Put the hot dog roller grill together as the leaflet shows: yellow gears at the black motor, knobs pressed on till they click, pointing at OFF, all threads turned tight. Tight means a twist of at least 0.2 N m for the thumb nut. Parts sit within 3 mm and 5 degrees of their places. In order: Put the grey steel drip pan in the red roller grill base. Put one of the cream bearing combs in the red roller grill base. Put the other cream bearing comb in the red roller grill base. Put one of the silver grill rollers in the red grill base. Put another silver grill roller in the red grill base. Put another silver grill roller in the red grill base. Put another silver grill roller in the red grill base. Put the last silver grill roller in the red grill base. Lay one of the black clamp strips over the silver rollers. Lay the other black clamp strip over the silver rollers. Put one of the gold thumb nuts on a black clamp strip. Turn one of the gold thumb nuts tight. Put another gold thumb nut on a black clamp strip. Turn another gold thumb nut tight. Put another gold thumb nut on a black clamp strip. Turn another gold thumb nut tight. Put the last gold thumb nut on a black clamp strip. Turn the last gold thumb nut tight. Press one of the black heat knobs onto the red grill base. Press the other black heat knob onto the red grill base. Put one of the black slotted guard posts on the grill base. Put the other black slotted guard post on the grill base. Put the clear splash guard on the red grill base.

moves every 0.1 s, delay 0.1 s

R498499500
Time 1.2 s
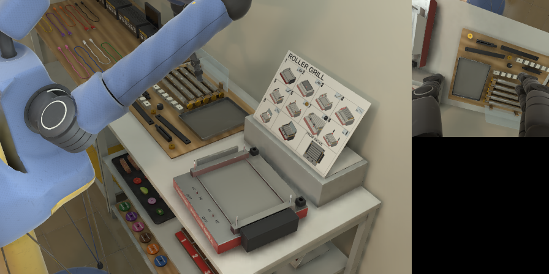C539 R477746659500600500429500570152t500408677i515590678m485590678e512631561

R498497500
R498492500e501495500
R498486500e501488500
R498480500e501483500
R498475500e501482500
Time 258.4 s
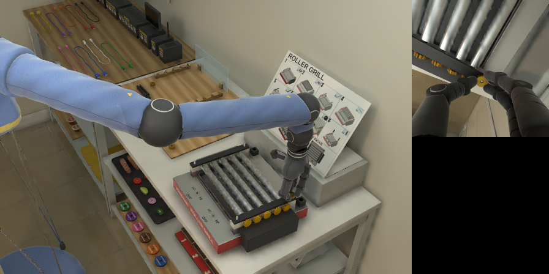C539 R569787528502600502573497568012t500482675i515516677m485517677e467680487

R498499502500548500500
R498499502500548500500
R498499501500548500500
R498499502501548500500
R498499501500548500500
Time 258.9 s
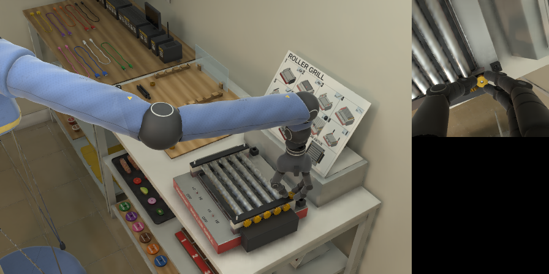C539 R569787529503600499599497485012t500482675i515516677m485517677e467684489

R499499501500548500500
R499499501500537500500
R498498500500518500500
hold
hold
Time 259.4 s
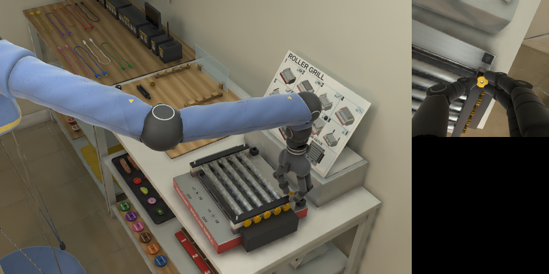C539 R569787530502600498572497431012t500482675i515516677m485517677e468686491

R498498500501499501500t500509496i500494498m500492497
R498497500502498502500t500503499i500498499m500497499e505496513
R498497500502494501500t500499500i500501500m500501500
R498497499501487500500t500498500i500502500m500502500
R497497499500472500500t500497500i500503500m500504500
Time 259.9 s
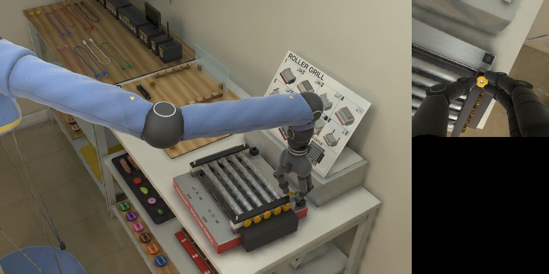C539 R569787530500600500577500436015t500481676i515518677m485518677e468684491

R497497499500459500500t500496500i500504500m500505500
R497498499500453500500t500495500i500505500m500505500
R498498499500452499500i500505500m500504500
R498497500500452499500i500504501e505493508
R498497499500452499500t500499501i500502501
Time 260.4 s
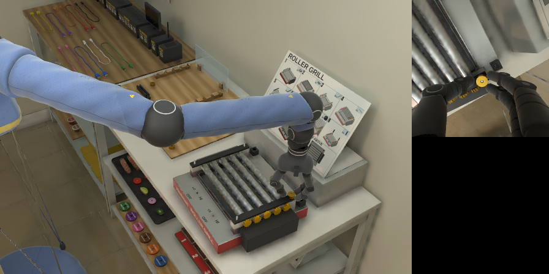C539 R569787529500600500600500509027t500475676i515524677m485524677e468681491

R499497499500452500500
R499498499500452500500
R499498501500452499500
R499498499500453499500
R499498499500453499500
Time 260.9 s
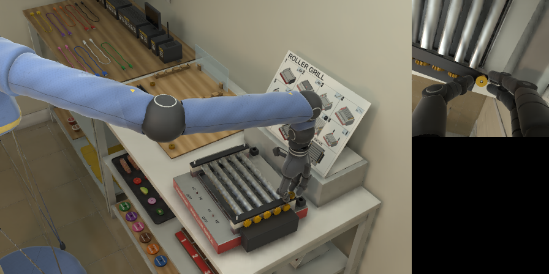C539 R569787528500600500554500584029t500474677i515525678m485525678e469678491

R499498500500452500500
R499498501499452500500
R499497502500452499500e505493511
R499498500500452499500
R499497500500452499500
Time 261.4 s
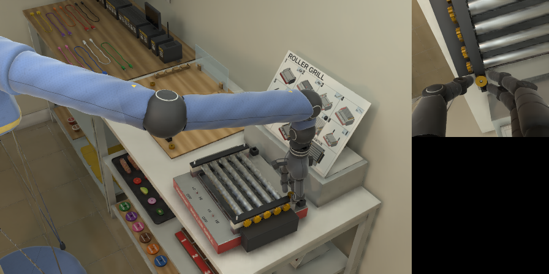C539 R570787528500600500467500594029t500474677i515525678m485525678e470674492

R499498501500451499500
R499498501500450499500
R499498502500450500500
R499498502500450499500
R498498502500449499500
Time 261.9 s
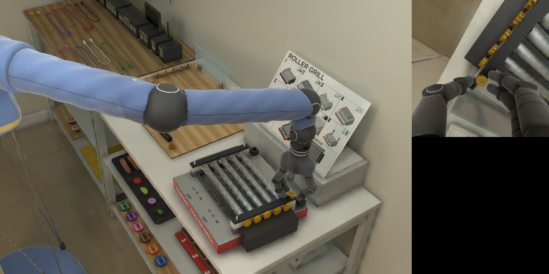C539 R570787529500600500405500530029t500474677i515525678m485525678e471671493

R497497501499449499500
R497498502499450499500e506494512
R497498502500450500500
R498497502500450500500
R497498501500450499500
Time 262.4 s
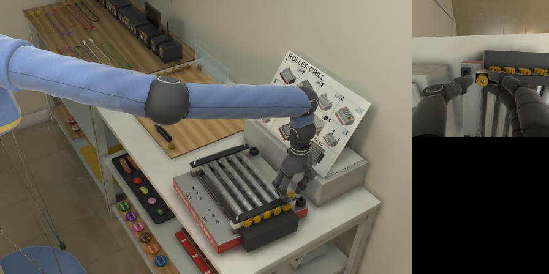C539 R570787530500600500421500439029t500474677i515525678m485525678e471667495

R497498501500450499500
R497498500500454500500
R497500501500471500500
R498502501
Rm500500501
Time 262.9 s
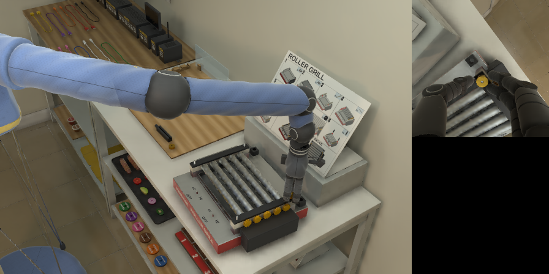C539 R570788530500600500482500402028t500474677i515525678m485525677e472664495

R498501500500500500500
hold
hold
R498497500m500501502
R498495500501500499500
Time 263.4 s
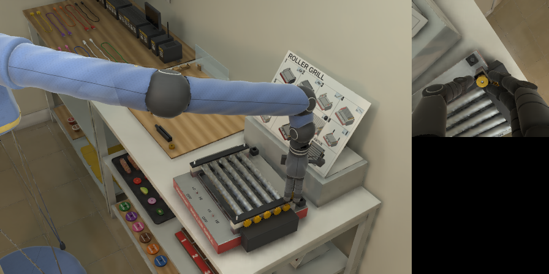C539 R570788530499600499483499402028t500474677i515525678m485524677e472664496

R498495500501495499500
R497496500500488499500
R496497501500479500500e505497511
R497498500500472500500m500500499
R498497501500468499500
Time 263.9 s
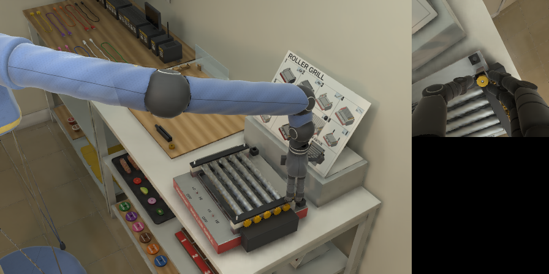C539 R569787530500600500506500400029t500474677i515525678m485525679e472661495

R497499499500470500500
R497498499500481500500
R498498500
hold
hold
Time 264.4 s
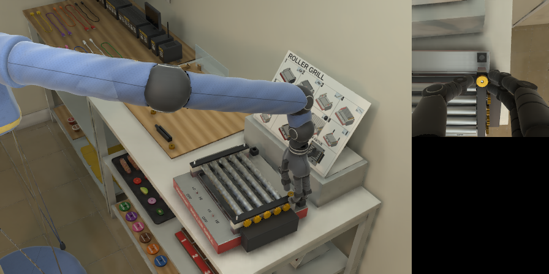C539 R569787530500600500541500409029t500474677i515525678m485525678e472659496

R497498501499500499500t500505500i500495500m500496500
R497499501497500499500t500506500i500489500m500489500
R498498500498501499500t500506500i500495500m500490500
Rt500506500i500494500m500500499
R498498500500504500500t500503499i500497499m500497499
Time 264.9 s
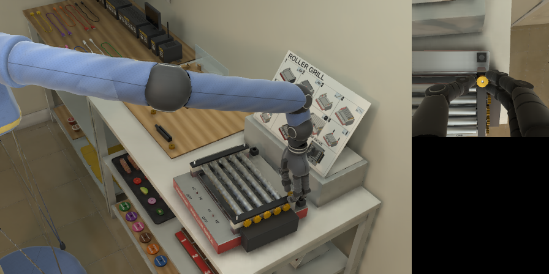C539 R569787530501600498540497408018t500479677i515519679m485520679e472659495

R498499501500511500500t500509496i500492497m500492497
R499499501500527500500t500512495i500490496m500487496
R499498501500543500500t500511495i500490496
R499498500500550500500t500512495i500489496m500487495
R499498500500552500500t500514494i500488495m500486495
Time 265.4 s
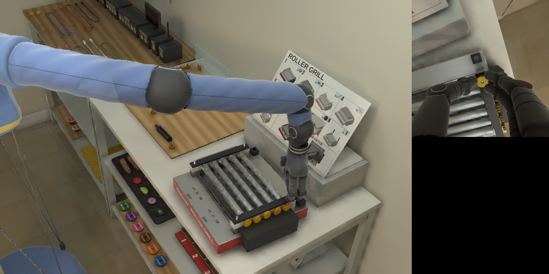C539 R570787530500600497493497400013t500483676i515517678m485519678e472663497

R499498500500552501500t500516493i500487495m500485494
R499498500500552501500
R498498500500552500500
R498498500500551500500i500487495e503511511
R498498499500551500500
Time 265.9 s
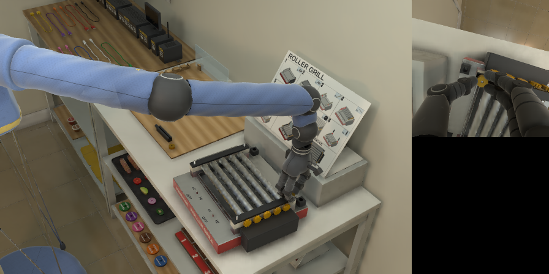C539 R570787529498600499413497450012t500483676i515516677m485518678e472669498

R498498500500552500500
R497498500500551500500
R497498500500550501500
R497498500501549501500
R497498500501549500500
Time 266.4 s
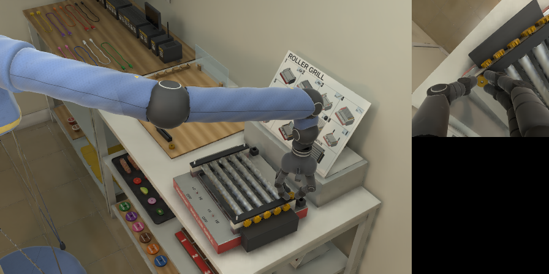C539 R570787528497600501410497542012t500483676i515516677m485518677e471673495

R497498500500548500500
R497498501500547500500
R497498501500547500500e501506503
R497498501500547500500
R497498501501547500500
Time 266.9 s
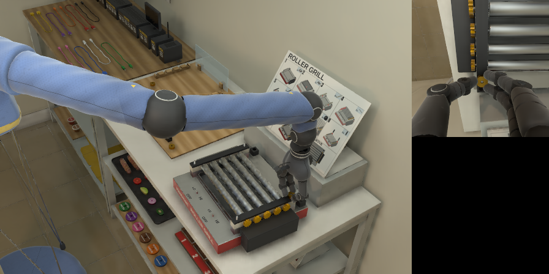C539 R570787528500600502477498597012t500483676i515516677m485518677e469676491

R497498502501547500500
R497498501500547501500
R498498502500547501500
R496498503501548500500t500518492m500489496
R493498505501549500500i500481493m500493497
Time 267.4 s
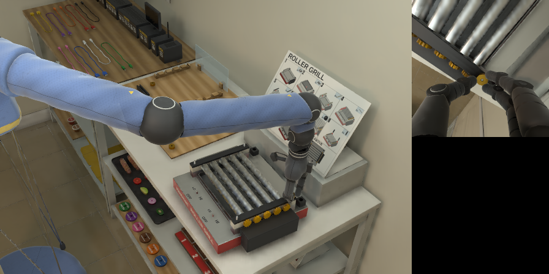C539 R570787527502600501560497580011t500481676i515522679m485508674e467680487

R491499507502549501500i500480493m500499500e503509508
R490498512502549502500t500518492i500477492m500498500e504507513
R491498516502548501500t500515493m500499500
R493497514502536501500t500509496i500478493m500499500
R497498513502516500500t500504499i500482495m500503502
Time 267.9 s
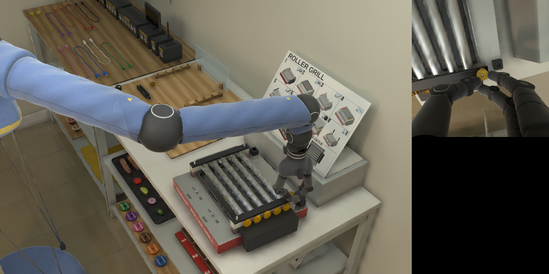C539 R569787525504600498600497505001t500491673i515524680m485505673e467682486

Rt500503499i500482494
R499500512502500500500
R499500513t500502500i500483494m500502501
Rt500501500
R499499513501499501500t500499501i500485495m500504501
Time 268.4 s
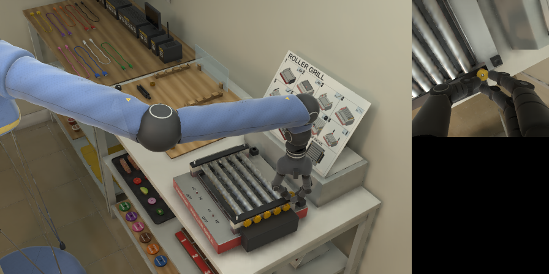C539 R568787526503600499600497497003t500490673i515524680m485508675e467682487

R499498513501498502500t500493502i500492496m500509502
R499497514501495502500t500486503i500499497m500515502e509496520
R499498512501490501500t500486503i500501498m500514502e508491516
R499499503500478500500t500489502e505489510
R498498498500464499500m500506501
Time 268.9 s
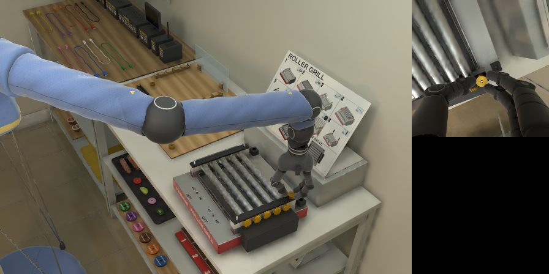C539 R569787530500600500600500508024t500476676i515523678m485523677e470678492

R498496496501456499500t500498500m500502500
R498497496501453500500t500501500
R499498499500452500500m500499500
R500498502500451499500e505496512
R500498502500451499500
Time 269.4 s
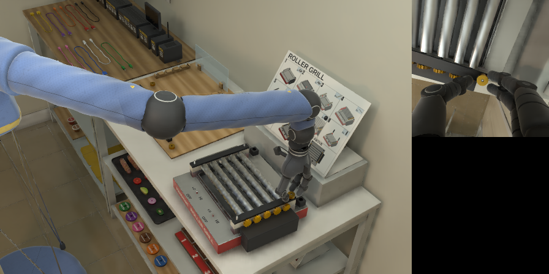C539 R569787528500600500560500580029t500473677i515524678m485525678e470675491

R499498500499452499500
R499498500500452499500
R499498499500452500500e504496513
R499498500500452500500
R499497501500452499500
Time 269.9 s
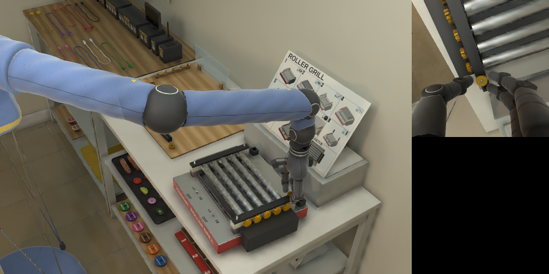C539 R570787528500600500473500596029t500474677i515524678m485525678e470671493

R499498501500451499500
R499499501499451499500e506496514
R499499502499451499500
R498498502500456500500
R497498501500475500500
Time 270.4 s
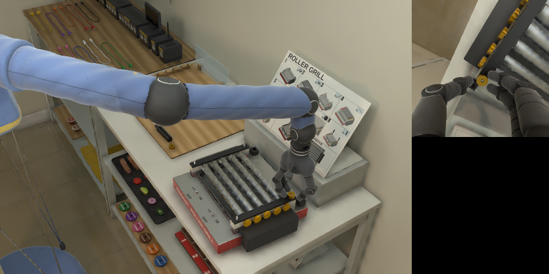C539 R570787529500600500407500537029t500474677i515524678m485525678e471667494

R498497501500492499500
R498498500
hold
R498499500500501501500t500506500i500494500m500495500
R498499500501501502500t500512500i500488500m500488500
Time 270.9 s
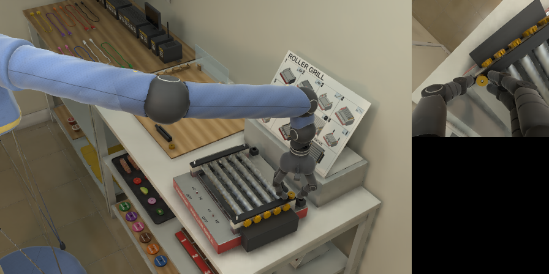C539 R570787529500600500403500524028t500474677i515524678m485525678e471667495

R498499501501500503500t500506500i500496500m500496500
Rt500506497i500495498m500495498
Rt500514493i500488495m500491496
R498499499500501500500t500522489i500481492m500484493
R498498499500504500500
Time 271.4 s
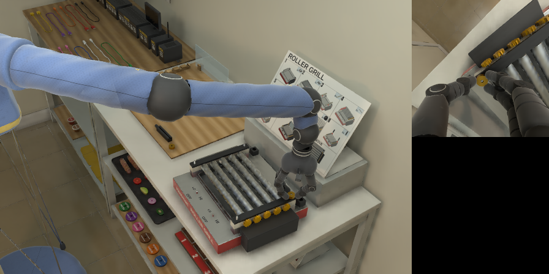C539 R570787529497600501403497524014t500482675i515519678m485517677e472668498

R497497500500510500500t500522490i500480492m500484494
R497497500500520499500m500485494
R497497499500534500500i500482493
R497497499500544500500e501509504
R497498500500547500500
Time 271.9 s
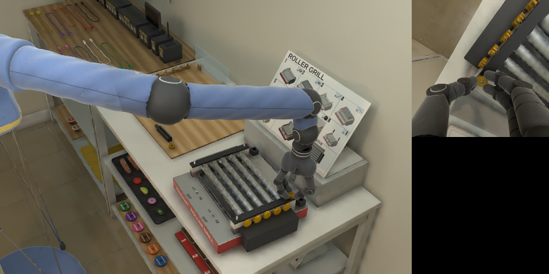C539 R570788528497600502420497560011t500483675i515516677m485517677e471670495

R497497500500548500500t500520491i500485494m500483494
R497497501500549500500
R497498501500543500500i500486494m500481493
R498498501501525500500
R500498502501509500500
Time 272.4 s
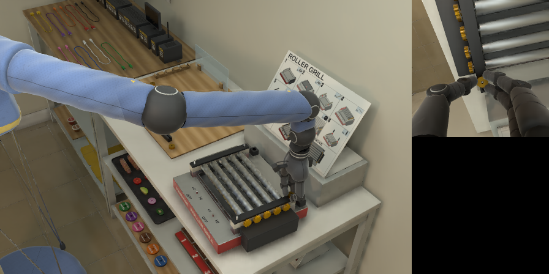C539 R569787528500600503489497599011t500483675i515513676m485520678e469673490

Ri500490495m500478491
hold
R501497502499500500500t500514494i500494497m500485495
R501496502498500500500t500503499i500499499m500496499
R501495502497498500500t500499500i500501500m500501500
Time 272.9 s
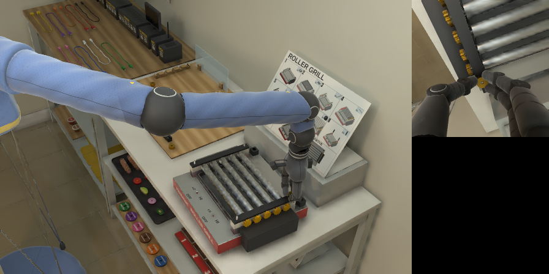C539 R569787528500600502492498600011t500483675i515512676m485520678e470673491

R501495502498493499500t500498500i500502500m500502500
R501495502499486499500t500497500i500503500m500503500
R501496501500474500500t500496500i500507500m500505500
R501497501500465500500t500494500i500510500m500504500e505495515
R500498501500461499500i500510501m500501500
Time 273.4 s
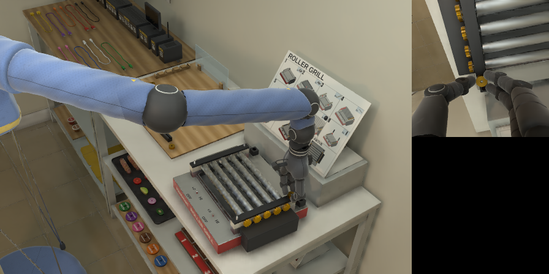C539 R570787528500600500463500593021t500477676i515518677m485525678e471671493

R499497501500460499500i500508501
R498498500500461500500t500499501i500502501
R498498501500466500500
R498499501500481499500
R498499501500494499500
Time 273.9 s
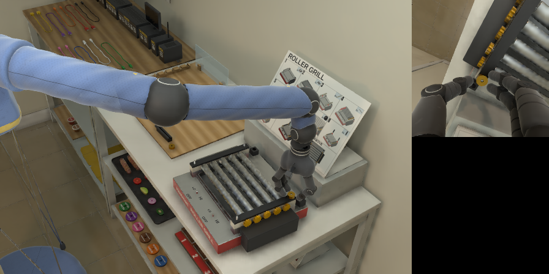C539 R570787529500600500413500550029t500473677i515526678m485525678e471668494

hold
hold
R498498500501501502500t500506500i500494500m500494500
R498499500501501503500t500512500i500488500m500488500
Rt500508500i500492500m500492500
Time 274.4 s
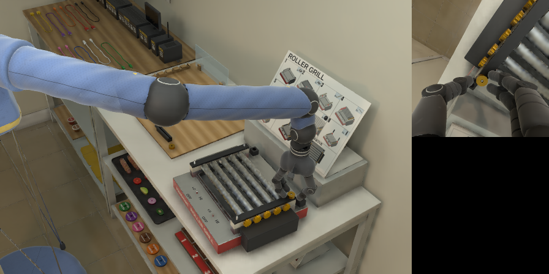C539 R570787529499600501413498548024t500476677i515523678m485522678e472669496

Rt500506497i500496498m500496498
Rt500513493i500491495m500492495
R498499499501502500500t500521489i500484493m500485493
R498498499501509500500t500521490i500483494
R497497499500518500500t500522490i500482494m500484494
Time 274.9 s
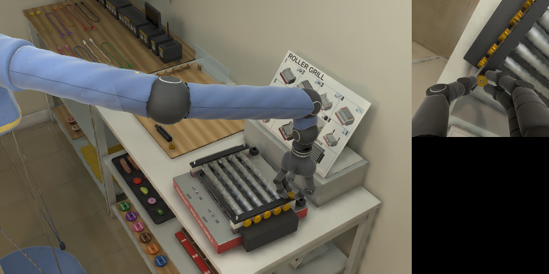C539 R570788529497600502414497551013t500482675i515519677m485517677e472669496

R497497500500532500500i500483494
R496497500500544500500m500483493
R496497500500548500500m500485494e499509500
R497497500500548500500m500483493e500508502
R498497501500537500500i500488495m500481493
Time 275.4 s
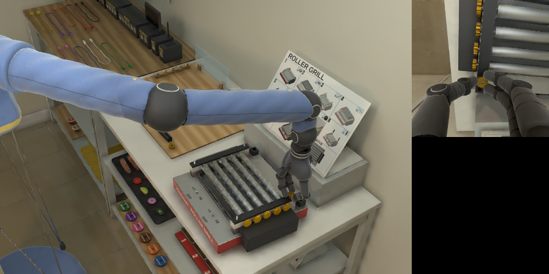C539 R569788528499600503466497594011t500483675i515514676m485519678e470672491

R499498502500519500500i500489495m500479491
hold
Ri500493496m500477491
hold
Rt500511495i500497498m500488496
Rt500499500i500499500m500499500
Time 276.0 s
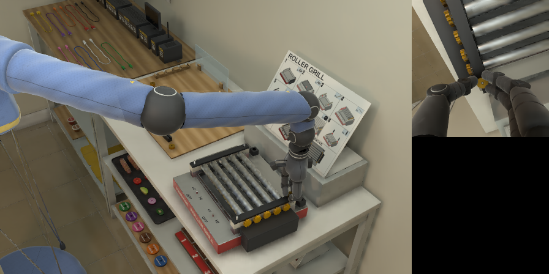C539 R569788528500600503491497600013t500482675i515512676m485522678e469673490

Rt500498500i500501500m500501500
Rt500497500i500503500m500502500
Rt500497500i500504500m500504500
Rt500493500i500511500m500507500
Rt500493501i500514502m500508501
Ri500515502m500506501
Rt500497501i500511502m500499500
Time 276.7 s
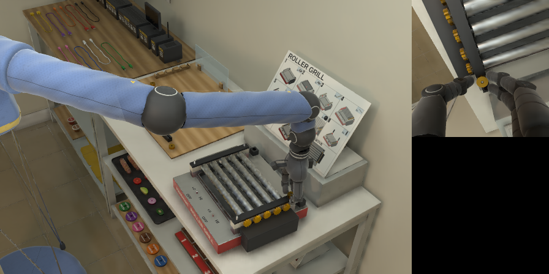C539 R570788528500600503491497600031t500474676i515525677m485529678e470673491

Ri500502501
R497489501i500498500m500497500e502496507
R496475502e503484505
R491468509500499500500i500498500e501477502
R481470522500497500500e501477499
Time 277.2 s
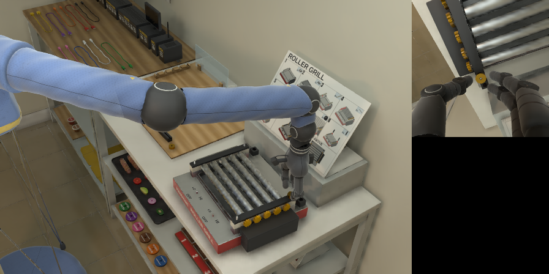C539 R568780530500600503491497600032t500472677i515527678m485527678e469666488

R470478534500495500500
R462486545500494500500
R457494550500493501500
R457497552500493501500
R457501552500493501500e505495510
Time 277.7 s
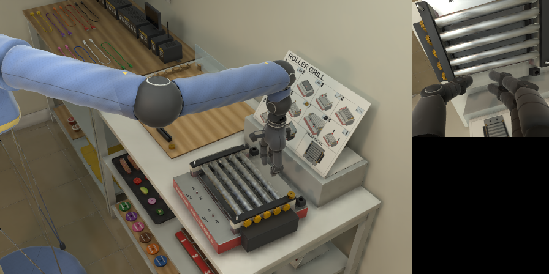C539 R549774553501600503479498598032t500472677i515527678m485527678e467662484

R456503552500493501500e507494513
R456503552500493501500e507501517
R456505552500493501500e509504519
R456508552500492501500e510505523
R456508551500492500500e510506524
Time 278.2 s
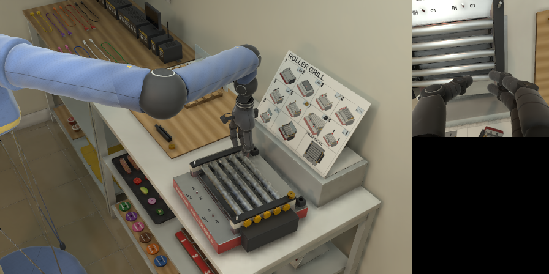C539 R526777581500600501466499594032t500472677i515527678m485527678e471660492

R456508551500493500500e510507527
R457509551500493501500e511506531
R457509551501493501500e510506533
R457508551501493500500e509508534
R456509551500493500500e508508538
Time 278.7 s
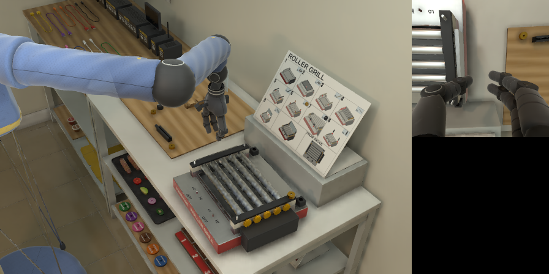C539 R503782609501600501454499589032t500472677i515527678m485527678e476663509

R456512550500493501500e508510542
R457511551500493501500e507511545
R457511550500493500500e505512545
R457511550500493500500e503512546
R457511550500493500500e502510550
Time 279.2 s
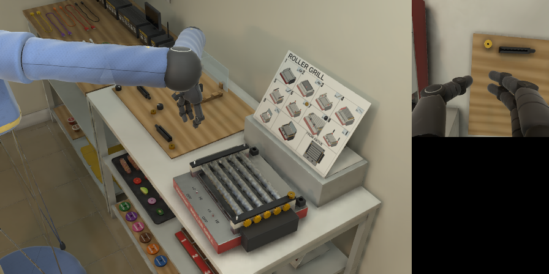C539 R480789636500600500443500582032t500472677i515527678m485527678e479668535

R457513550500493500500e499512552
R457512550501493500500e497514553
R458510551501493500500e495510552
R456515549500493500500e492516555
R458512549500494500500e489515555
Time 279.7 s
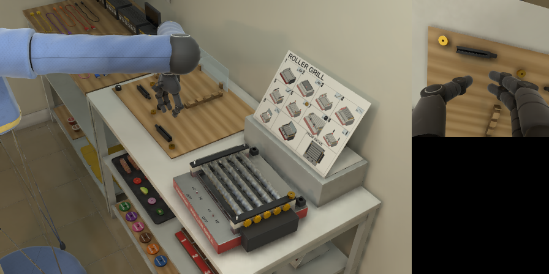C539 R458797663500600500432500574032t500472677i515527678m485527678e476674565

R459512548500494500500e487514552
R465510541501494500500e487512545
R473508530501495500500e489509534
R484504518
R492501507
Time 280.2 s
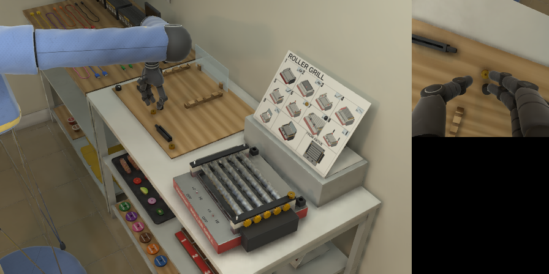C539 R442803682500600500426500567032t500472677i515527678m485527678e470678586

hold
hold
hold
hold
hold
hold
